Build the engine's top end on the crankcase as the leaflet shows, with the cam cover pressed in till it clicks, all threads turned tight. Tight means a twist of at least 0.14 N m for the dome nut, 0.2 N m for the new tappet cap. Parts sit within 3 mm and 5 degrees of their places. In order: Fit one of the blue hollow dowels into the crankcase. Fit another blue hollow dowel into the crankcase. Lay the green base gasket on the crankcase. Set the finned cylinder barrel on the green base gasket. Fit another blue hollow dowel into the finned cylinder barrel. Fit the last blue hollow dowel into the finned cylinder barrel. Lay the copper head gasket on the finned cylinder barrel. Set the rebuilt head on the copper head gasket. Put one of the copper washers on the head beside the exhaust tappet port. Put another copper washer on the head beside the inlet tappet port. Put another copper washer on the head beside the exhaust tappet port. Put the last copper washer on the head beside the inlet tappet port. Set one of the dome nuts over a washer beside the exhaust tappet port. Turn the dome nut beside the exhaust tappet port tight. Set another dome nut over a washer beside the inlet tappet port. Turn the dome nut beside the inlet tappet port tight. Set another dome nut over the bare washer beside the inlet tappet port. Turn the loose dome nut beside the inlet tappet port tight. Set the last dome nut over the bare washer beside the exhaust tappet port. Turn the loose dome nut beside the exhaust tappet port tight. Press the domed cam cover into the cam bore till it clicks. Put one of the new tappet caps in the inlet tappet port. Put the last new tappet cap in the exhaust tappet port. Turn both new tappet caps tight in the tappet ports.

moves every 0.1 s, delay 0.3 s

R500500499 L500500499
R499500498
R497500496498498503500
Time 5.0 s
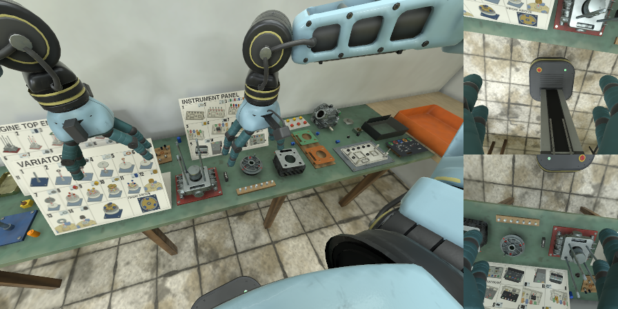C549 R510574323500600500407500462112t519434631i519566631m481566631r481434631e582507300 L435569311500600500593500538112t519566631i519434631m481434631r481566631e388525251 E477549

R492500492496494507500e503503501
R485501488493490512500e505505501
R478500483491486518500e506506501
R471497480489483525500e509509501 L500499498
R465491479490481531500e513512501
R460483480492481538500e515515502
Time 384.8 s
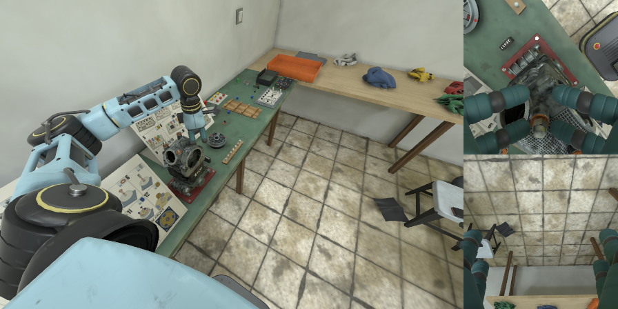C549 R617581266518594529415500553112t519434631i519566631m481566631r481434631e611547175 L466609367500600500528500404017t519517609i519483609m481483609r481517609e407566320 E531549

L499500497500512500500
hold
hold
hold
Lt500495500i500505500m500505500r500495500
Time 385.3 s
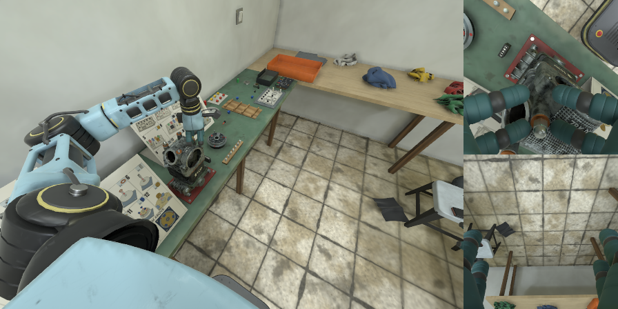C549 R617581266518594529415500553112t519434631i519566631m481566631r481434631e611548175 L466610366500600500507500400017t519517609i519483609m481483609r481517609e406565320 E531549

hold
Lt500495500i500505500m500505500r500495500
Lt500495500i500505500m500505500r500495500
Lt500495500i500505500m500499500r500501500
Lt500495500i500505500m500499500
Lt500495500i500505500r500501499
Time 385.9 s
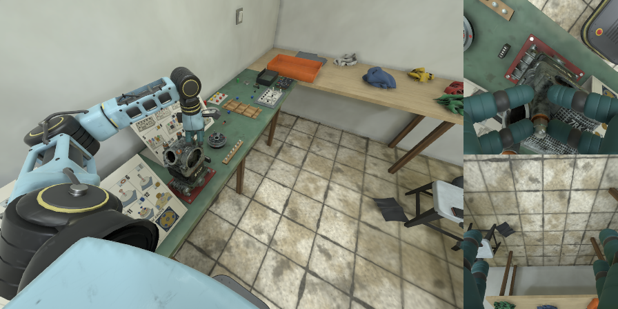C549 R617581266518594529415500553112t519434631i519566631m481566631r481434631e611547175 L466610366500600500506500400009t519512609i519487609m481486609r481513609e406565320 E531549

Lt500498500i500503500m500501499r500499499
L500500499500501500500t500496496i500506495m500509495r500492495
L500500498500505500500t500495494i500509492m500512492r500488492
L500499497500509500500t500498497i500504496m500506496r500494496
L499499497500513500500t500501500i500500499m500502499r500498499
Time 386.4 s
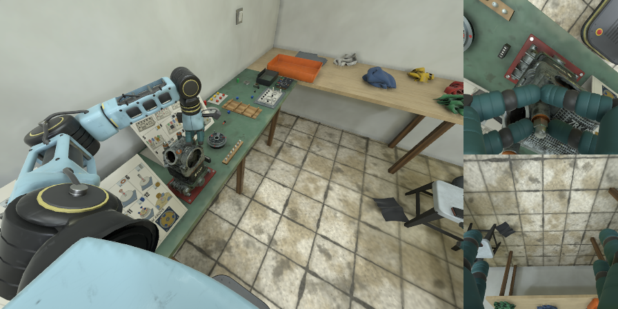C549 R617581266518594529415500553112t519434631i519566631m481566631r481434631e611547175 L466610366500600500506500400000t519506610i519493610m481486610r481514609e406565320 E531549

L499499496500516500500i500499500
L499499496500517500500t500501500i500499500
L499499496500517500500
L499499496500516500500
L499499497500514500500t500493495i500510492m500512491r500488491
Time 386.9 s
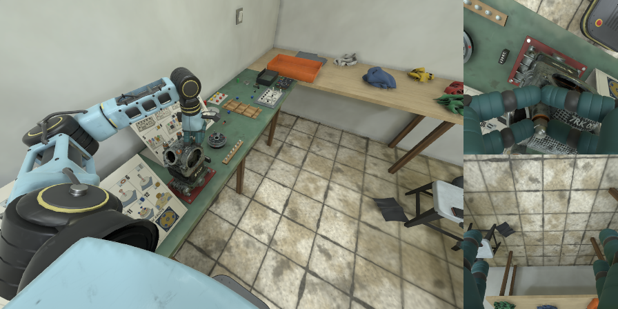C549 R617581266518594529415500553112t519434631i519566631m481566631r481434631e611548175 L466610365500600500486500401000t519507608i519493608m481487609r481513609e405565319 E531549

Lt500487489i500518483m500520481r500480482
L500499498500504500500t500485485i500521476m500524473r500476474
Lt500489490i500516483m500521479r500479479
Lt500493493i500512488m500518484r500482484
Lt500496496i500508492m500515488r500485488
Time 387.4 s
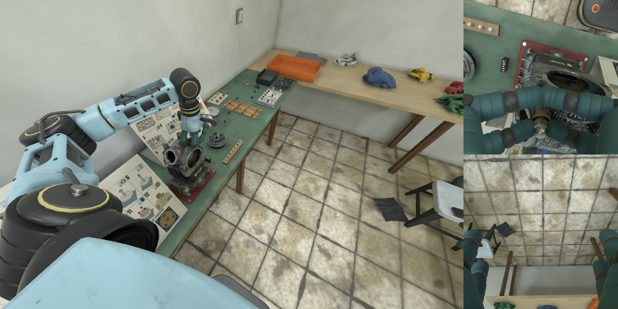C549 R617581266518594529415500553112t519434631i519566631m481566631r481434631e611548175 L466610364500600500469500405000t519505606i519495606m481488609r481512609e405564319 E531549

Lt500499498i500504496m500511492r500489492
Lt500502500i500499499m500506496r500494496
L499499498500502500500t500505502i500494502m500501499r500498499
L499499498500506500500
L499499497501511500500r500498499
L499499497501514500500t500495496i500507495m500511492r500489492
L498500496500517500500t500487489i500517484m500520482r500481482
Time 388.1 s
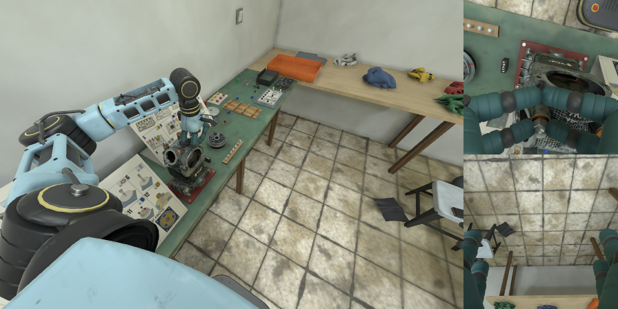C549 R617581266518594529415500553112t519434631i519566631m481566631r481434631e611548175 L466610364500600500467500406000t519508607i519492606m481487609r481512609e405564319 E531549

L498500496500518500500t500484485i500522477m500524474r500477474
L498499496500517500500t500489491i500516484m500523476r500478477
L498499497500515500500t500493494i500511490m500520481r500480481
L498499497500511500500t500496497i500507494m500517485r500484486
L499499498500507500500t500499499i500503497m500513489r500487490
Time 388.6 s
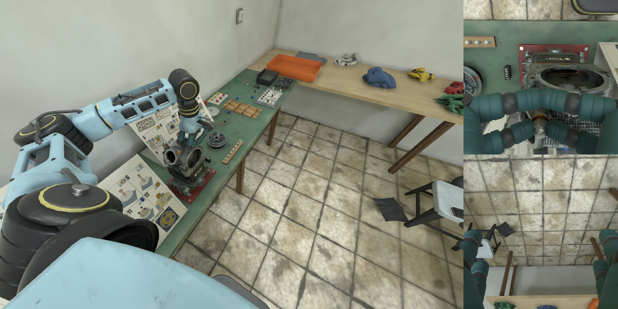C549 R617581266518594529415500553112t519434631i519566631m481566631r481434631e611547175 L465610363500600500446500416000t519505604i519496603m481488609r481511608e404563318 E531549

L499499498t500502501i500499500m500509493r500491494
Lt500505503i500494503m500504497r500496497
Lt500506504i500492504m500502499r500499499
Lt500504503i500494504
Lt500496497i500505496m500511492r500490492
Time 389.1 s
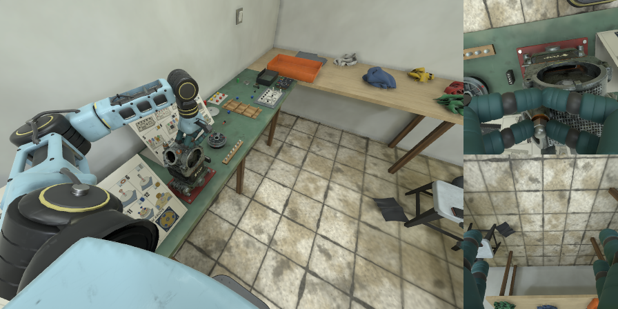C549 R617581266518594529415500553112t519434631i519566631m481566631r481434631e611548175 L465610363500600500435500424000t519507605i519494604m481488609r481511609e403563318 E531549

Lt500487489i500517485m500520482r500481483
Lt500483484i500522476m500524473r500477474
L499499498t500488490i500516484m500524475r500477476
Lt500492493i500511490m500522478r500479479
Lt500495496i500508494m500519483r500482484
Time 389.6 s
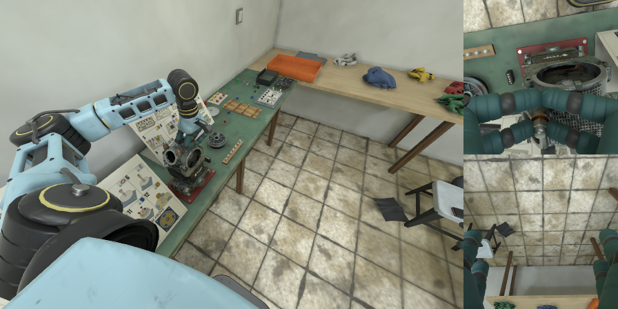C549 R617581266518594529415500553112t519434631i519566631m481566631r481434631e611548175 L465610363500600500435500424000t519505604i519496602m481488609r481511608e403563317 E531549

Lt500498498i500504497m500516487r500486488
Lt500501500i500500499m500512491r500490492
Lt500503502i500497502m500508494r500493495
Lt500505502i500494502m500506495r500495496
Lt500510504i500489505m500501498r500500499
Lt500513504i500486506m500497500r500505501
Lm500496501r500506501
Lt500505501m500496500r500506501
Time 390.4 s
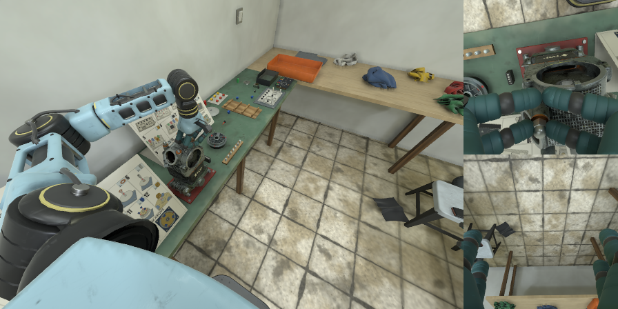C549 R617581266518594529415500553112t519434631i519566631m481566631r481434631e611548175 L465610362500600500435500424004t519511606i519490604m481487609r481511608e403563317 E531549

L500499499500499500500i500498501r500503500
L501499501500489500500t500499500m500499500r500501500
L502500503500475500500t500498500i500501500
L502500505500462500500i500502500
L502500506500454500500t500498500
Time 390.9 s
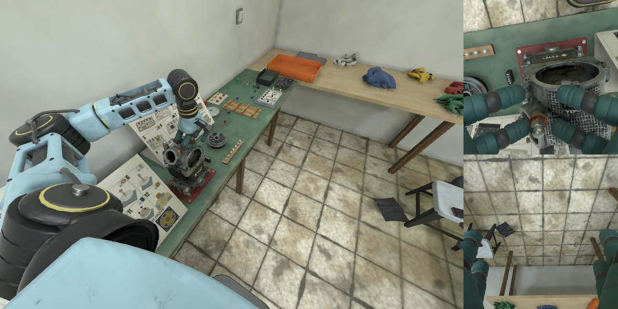C549 R617581266518594529415500553112t519434631i519566631m481566631r481434631e611548175 L465610363500600500436500423024t519521609i519480609m481482609r481517609e403563318 E531549

L501499507500450500500
L500499507500449500500
L499499507501452500500i500501500
L499499505501457500500t500499500
L498500503501471500500i500501500
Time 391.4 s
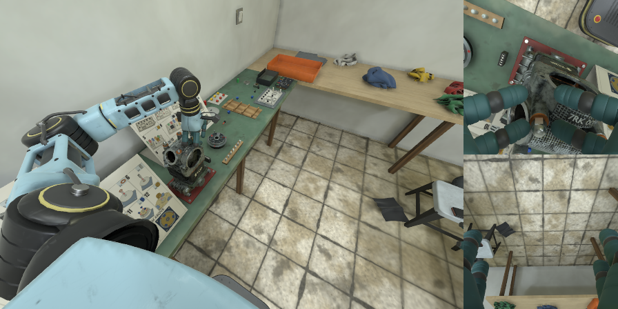C549 R617581266518594529415500553112t519434631i519566631m481566631r481434631e611547175 L466610365500600500493500400020t519518609i519482609m481482609r481517609e405565319 E531549

L498500501500485500500
hold
hold
hold
Lt500495500i500505500m500505500r500495500
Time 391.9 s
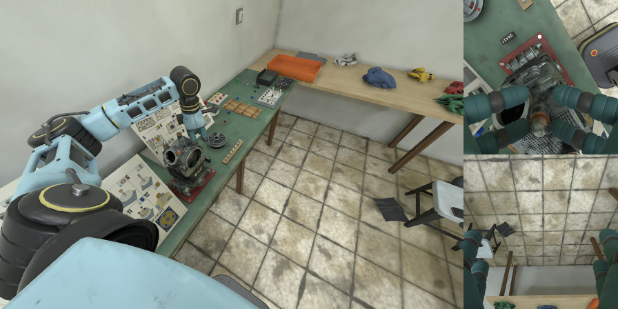C549 R617581266518594529415500553112t519434631i519566631m481566631r481434631e611548175 L465610368500600500541500409018t519517609i519483609m481482609r481517609e406566320 E531549

hold
Lt500495500i500505500m500505500r500495500
Lt500495500i500505500m500500499r500495500
Lt500495500i500505500m500499499r500495500
Lt500495500i500505500r500500499
Lt500495500i500505500r500501499
Lt500496500i500505500
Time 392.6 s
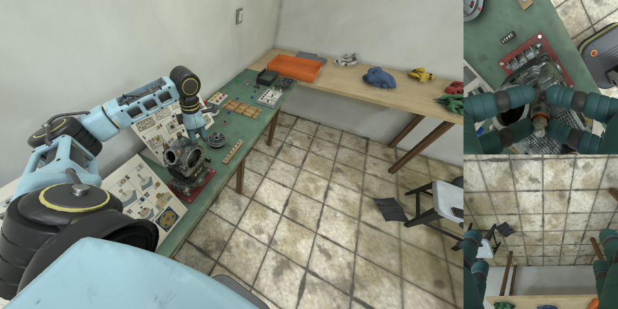C549 R617581266518594529415500553112t519434631i519566631m481566631r481434631e611548175 L465610368500600500541500409007t519511609i519488609m481486610r481513609e406566320 E531549

L500499499500502500500t500498497i500504496m500506496r500493496
L500499498500506500500t500499497i500503496m500505497r500493497
L501499497500511500500t500499499i500502498m500504499r500494499
L501499497500516500500t500499500e499497500
L501499497500519500500m500503499
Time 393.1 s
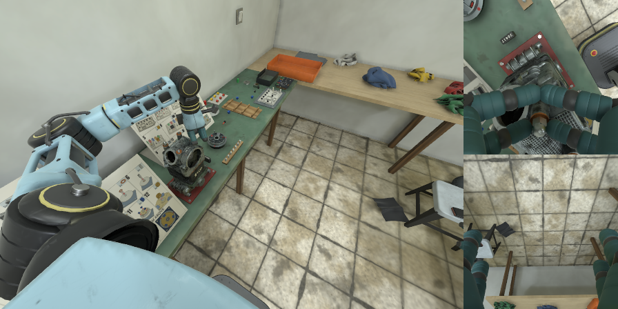C549 R617581266518594529415500553112t519434631i519566631m481566631r481434631e611547175 L465610367500600500541500409000t519506610i519493610m481485609r481512609e407566320 E531549

L500500497500520500500r500496498
L500500497500519500500
L500500497500517500500
L500500498500514499500
hold
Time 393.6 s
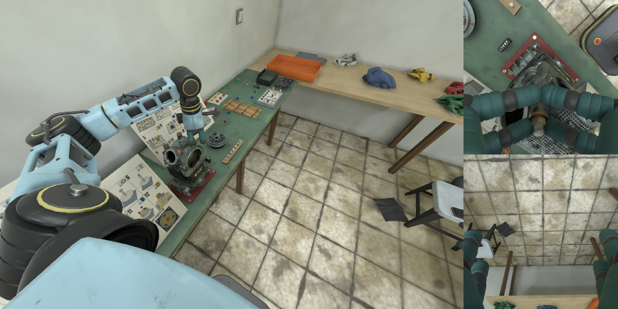C549 R617581266518594529415500553112t519434631i519566631m481566631r481434631e611548176 L466610367500600500518500402000t519506609i519493609m481486609r481511610e406565320 E531549

L500500499500504500500
L500500500500501500500
hold
hold
L500500499500506500500
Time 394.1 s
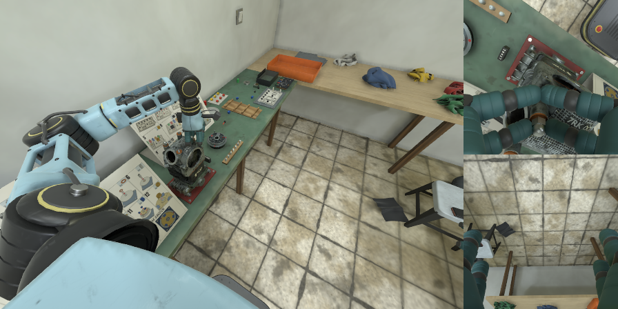C549 R617581266518594529415500553112t519434631i519566631m481566631r481434631e611547176 L466610366500600500500500400000t519506609i519493609m481486609r481511610e406565320 E531549

L500500498500512500500
L500500497500518500500
L499500497500521500500
L499500498500521500500
L499500498500518500500
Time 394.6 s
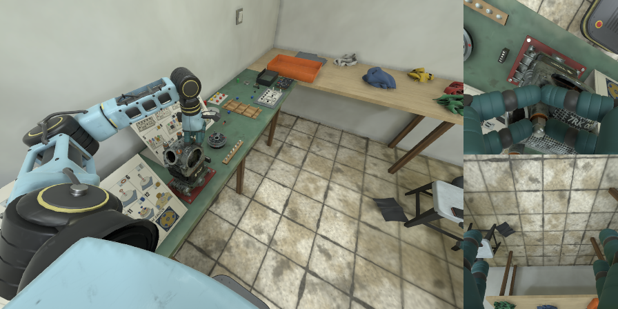C549 R617581266518594529415500553112t519434631i519566631m481566631r481434631e611547176 L466610366500600500491500400000t519506609i519493609m481486609r481511610e406565320 E531549

L499500499500512500500
hold
hold
Li500501499
hold
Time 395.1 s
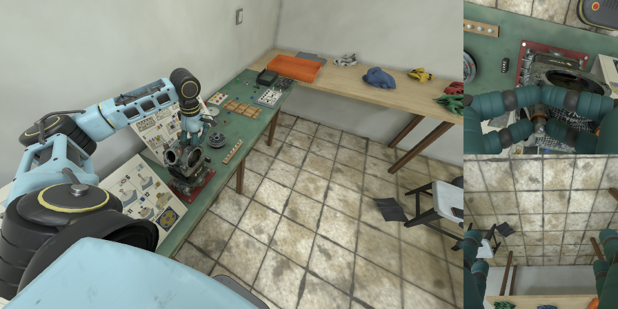C549 R617581266518594529415500553112t519434631i519566631m481566631r481434631e611547176 L466610365500600501466500406000t519506609i519493609m481486609r481511610e405564319 E531549

L500500500500501500500
L500500500500504500500
L499500500500508500500
L499500499500511500500
L498500499500512500500i500502499
L499500500500509500500
L499500500
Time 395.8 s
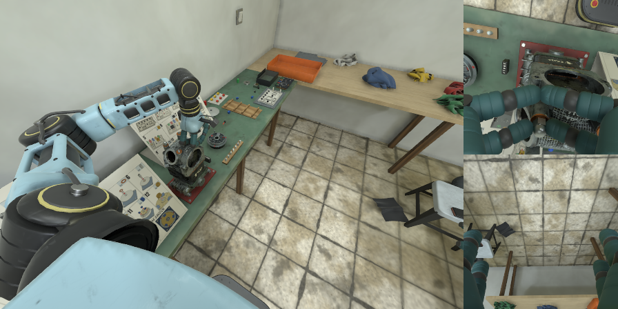C549 R617581266518594529415500553112t519434631i519566631m481566631r481434631e611547176 L466610364500600501461500408000t519506609i519493609m481486609r481512610e405564319 E531549

hold
hold
Lt500500499i500501499m500502499r500496497
Lt500504500i500496500m500500499r500500498
Lt500509501i500492501m500498500r500504499
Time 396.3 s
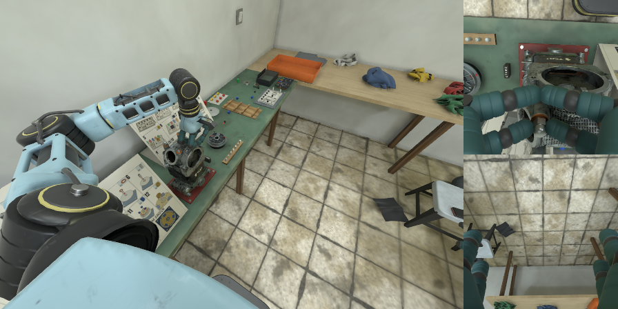C549 R617581266518594529415500553112t519434631i519566631m481566631r481434631e611547176 L465610364499600501451500413000t519506609i519493609m481486609r481512610e404564319 E531549

Lt500510501i500490501m500497500r500505499
Lr500504499
Li500496500r500503499
Lr500501500
hold
L500499500500495500500
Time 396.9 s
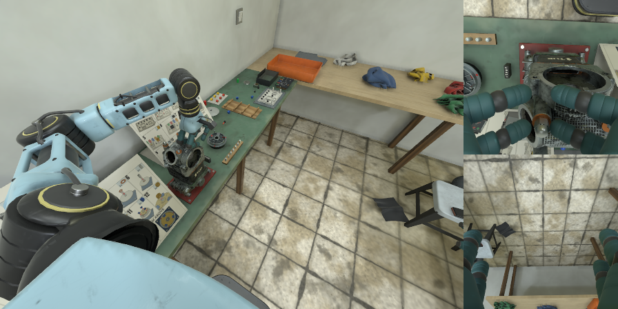C549 R617581266518594529415500553112t519434631i519566631m481566631r481434631e611548175 L465610364500600501451500413017t519517610i519483610m481483609r481517609e404564318 E531549

L500500502500486499500
L500500503500478499500
L500500503500474500500
L500499502500478500500
L500499501
hold
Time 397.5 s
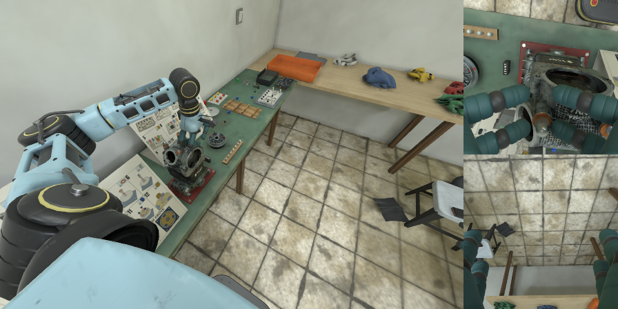C549 R617581266518594529415500553112t519434631i519566631m481566631r481434631e611548175 L465610365500600500463500407017t519517610i519483609m481483609r481517609e405564319 E531549

hold
hold
Lt500494500i500505500m500505500r500495500
hold
Li500505500m500505500r500495500
Lt500494500i500505500m500505500r500500499
